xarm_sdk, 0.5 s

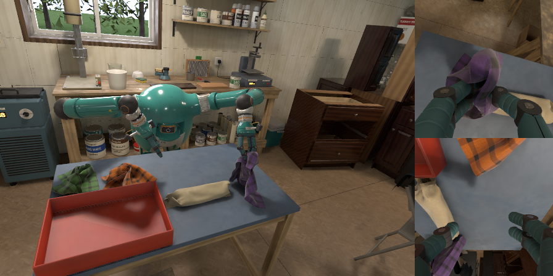R 475 -153 164, 3 47 -88, -100 -1 -4, 70, tips 0 -44 146, 12 42 147, -12 43 147. L 669 187 194, 53 -9 -84, 14 -97 19, 0, tips 0 9 146, 12 -4 148, -12 -4 147. Base. Camera 1330 -352 689, -79 40 -46, 40 91 11
right.set_servo_cartesian([475.0, -152.9, 164.5, -177.1, 27.9, -88.1])
right.set_gripper_position(470)
right.move_thumb(0.0, -44.2, 145.8)
right.move_index(11.5, 42.3, 146.9)
right.move_middle(-11.5, 42.9, 146.5)
left.set_servo_cartesian([668.7, 186.5, 193.8, 167.0, -30.4, 14.9])
left.set_gripper_position(0)
left.move_thumb(0.0, 8.8, 146.3)
left.move_index(11.5, -3.9, 147.7)
left.move_middle(-11.5, -4.5, 146.7)
base.move(0.0, 0.0, 0.0)

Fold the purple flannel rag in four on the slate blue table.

right.set_servo_cartesian([470.1, -146.9, 160.6, -177.7, 38.6, -87.7])
right.set_gripper_position(473)
right.move_thumb(0.0, -43.7, 145.8)
right.move_index(11.5, 41.9, 146.9)
right.move_middle(-11.5, 42.6, 146.5)
left.set_servo_cartesian([607.7, 179.7, 259.9, 154.1, -30.0, 35.5])
left.move_thumb(0.0, -12.9, 134.5)
left.move_index(11.5, 13.7, 138.8)
left.move_middle(-11.5, 10.3, 139.4)
base.move(-0.1, 0.0, 0.0)
